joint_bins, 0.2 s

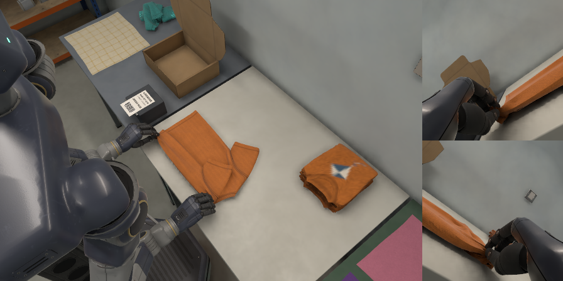R joints -34 -33 -15 78 -125 -63 139, 303 -113 26, 76 0 -65, 65 0 76, 0, tips 19 51 120, 23 61 127, 4 51 124, -12 49 122, -28 51 109. L joints -20 -42 5 79 21 50 -10, 302 225 27, 76 0 -64, -64 0 -76, 0, tips 18 -49 121, 22 -60 127, 4 -53 124, -12 -51 122, -28 -52 109. Torso joints 668. Base. Camera 126 -515 1046, 27 48 -83, 80 -60 -8

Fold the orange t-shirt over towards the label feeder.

132 125 123 126 124 124 130 0 128 128 128 128 128 128 128 128 128 128 128 128 128 128 128 129 125 126 126 128 133 129 0 128 128 128 128 128 128 128 128 128 128 128 128 128 128 128 128 128 128 128
